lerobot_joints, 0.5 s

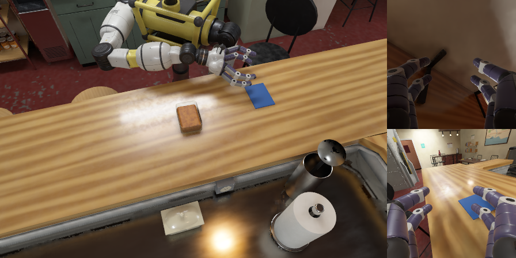R joints 91 -15 -80 97 -95 21 -78, 260 566 1153, -32 93 -20, 95 31 -9, 125, tips 29 -76 235, 29 75 235, -29 75 235, -29 -75 235. L joints 0 -7 -47 97 -103 -102 33, 552 213 715, 54 84 10, -54 44 -72, 124, tips 30 75 235, 29 -75 235, -29 -75 235, -29 74 234. Torso joints 510. Camera 1333 750 2152, -50 -24 -83, -43 90 0
{"right_j1.pos": 91.3, "right_j2.pos": -14.8, "right_j3.pos": -80.1, "right_j4.pos": 96.6, "right_j5.pos": -94.5, "right_j6.pos": 21.3, "right_j7.pos": -78.3, "right_grip.pos": 62, "right_thumb_x.pos": 29.5, "right_thumb_y.pos": -75.6, "right_thumb_z.pos": 235.0, "right_index_x.pos": 29.5, "right_index_y.pos": 75.1, "right_index_z.pos": 234.9, "right_middle_x.pos": -29.5, "right_middle_y.pos": 75.5, "right_middle_z.pos": 234.9, "right_ring_x.pos": -29.5, "right_ring_y.pos": -75.3, "right_ring_z.pos": 234.9, "left_j1.pos": 0.2, "left_j2.pos": -6.7, "left_j3.pos": -46.6, "left_j4.pos": 96.6, "left_j5.pos": -103.2, "left_j6.pos": -101.5, "left_j7.pos": 33.1, "left_grip.pos": 61, "left_thumb_x.pos": 29.5, "left_thumb_y.pos": 74.6, "left_thumb_z.pos": 234.7, "left_index_x.pos": 29.5, "left_index_y.pos": -74.6, "left_index_z.pos": 234.8, "left_middle_x.pos": -29.5, "left_middle_y.pos": -74.6, "left_middle_z.pos": 234.8, "left_ring_x.pos": -29.5, "left_ring_y.pos": 74.3, "left_ring_z.pos": 234.4, "t1.pos": 509.6}

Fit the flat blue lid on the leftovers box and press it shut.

{"right_j1.pos": 95.1, "right_j2.pos": -15.6, "right_j3.pos": -83.1, "right_j4.pos": 94.4, "right_j5.pos": -89.4, "right_j6.pos": 18.2, "right_j7.pos": -80.3, "right_grip.pos": 62, "right_thumb_x.pos": 29.5, "right_thumb_y.pos": -75.5, "right_thumb_z.pos": 235.0, "right_index_x.pos": 29.5, "right_index_y.pos": 75.4, "right_index_z.pos": 234.9, "right_middle_x.pos": -29.5, "right_middle_y.pos": 75.8, "right_middle_z.pos": 234.9, "right_ring_x.pos": -29.5, "right_ring_y.pos": -75.6, "right_ring_z.pos": 234.9, "left_j1.pos": 0.6, "left_j2.pos": -6.5, "left_j3.pos": -47.5, "left_j4.pos": 97.6, "left_j5.pos": -104.8, "left_j6.pos": -101.2, "left_j7.pos": 34.5, "left_grip.pos": 61, "left_thumb_x.pos": 29.5, "left_thumb_y.pos": 74.3, "left_thumb_z.pos": 234.7, "left_index_x.pos": 29.5, "left_index_y.pos": -74.4, "left_index_z.pos": 234.8, "left_middle_x.pos": -29.5, "left_middle_y.pos": -74.4, "left_middle_z.pos": 234.8, "left_ring_x.pos": -29.5, "left_ring_y.pos": 75.1, "left_ring_z.pos": 234.4, "t1.pos": 503.4}
